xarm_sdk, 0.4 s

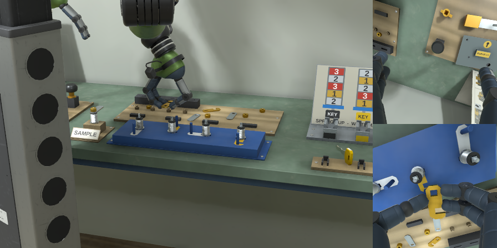R 271 -90 73, -1 6 -100, -20 98 6, 14, tips 0 -16 128, 12 15 130, -12 15 130. L 243 297 216, 8 -12 -99, -57 81 -15, 126, tips 0 75 145, 12 -74 147, -12 -74 147. Base. Camera -737 -1037 552, 70 62 -35, 65 -76 -1
right.set_servo_cartesian([270.8, -90.3, 73.1, 176.5, 0.0, -168.3])
right.set_gripper_position(97)
right.move_thumb(0.0, -16.4, 128.2)
right.move_index(11.5, 15.0, 130.2)
right.move_middle(-11.5, 15.1, 130.1)
left.set_servo_cartesian([243.3, 296.6, 215.5, -171.6, -0.1, -145.1])
left.set_gripper_position(850)
left.move_thumb(0.0, 75.2, 145.4)
left.move_index(11.5, -74.1, 146.5)
left.move_middle(-11.5, -74.1, 146.5)
base.move(0.0, 0.0, 0.0)

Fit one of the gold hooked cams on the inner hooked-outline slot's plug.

right.set_servo_cartesian([264.7, -116.9, 61.8, 177.0, -0.3, -156.9])
right.set_gripper_position(3)
right.move_thumb(0.0, -11.2, 125.5)
right.move_index(11.5, 10.5, 128.2)
right.move_middle(-11.5, 10.9, 128.0)
left.set_servo_cartesian([243.0, 296.3, 215.7, -171.6, -0.1, -145.1])
base.move(0.2, 0.0, 0.0)
